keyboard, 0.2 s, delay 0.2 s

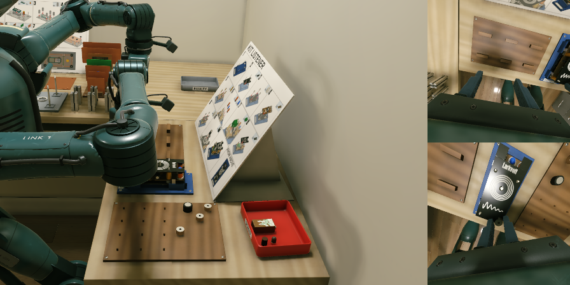R -150 519 878, 0 100 0, 66 0 -75, 21. L -168 453 1123, 0 100 0, 8 0 -100, 68. Base. Camera 584, 3 46 89, 100 -7 0

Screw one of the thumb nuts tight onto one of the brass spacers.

R> e5 x10
